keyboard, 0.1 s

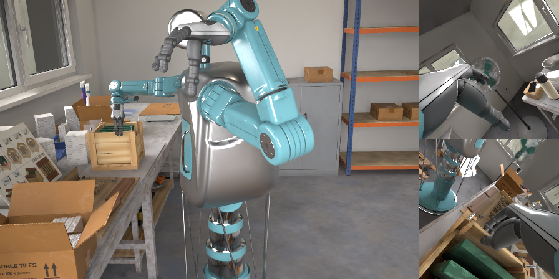R -439 484 1858, -1 100 -2, -1 -2 -100, 4, tips 14 37 124, 23 56 125, 6 56 125. L -62 95 742, -33 86 -40, 42 51 75, 96, tips 15 12 123, 21 -106 124, 4 -106 125. Base. Camera 666, -1 27 96, 100 3 0

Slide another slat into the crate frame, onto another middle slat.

R> x4 thumb -2 -6 2 index 0 4 2 middle 0 2 1
